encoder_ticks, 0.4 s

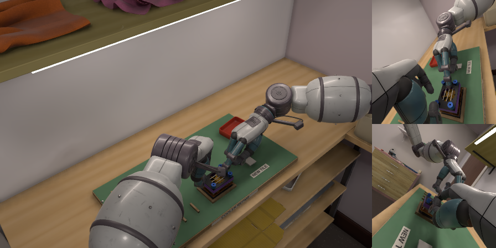R joints 60 49 -59 96 125 -51 -79, 619 -86 44, 0 51 -86, 1 86 51, 0, tips 44 95 117, 39 122 154, 8 49 80. L joints 69 48 -65 116 59 -49 10, 619 35 93, 5 -15 -99, -58 80 -15, 10, tips 24 -37 134, 26 -80 135, 9 -54 93. Torso joints 501. Base. Camera 135 471 799, 61 -48 -63, -64 -77 -3
2729,2604,1382,3136,3468,1471,1145,0,44,95,117,39,122,154,8,49,80,2833,2594,1305,3373,2718,1487,2160,10,24,-37,134,26,-80,135,9,-54,93,501,0,0,2048

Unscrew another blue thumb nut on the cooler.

2753,2599,1343,3132,3427,1486,1173,0,44,95,117,38,118,155,7,49,80,2781,2629,1346,3296,3164,1645,1628,11,24,-37,134,26,-80,135,9,-55,92,501,0,0,2047
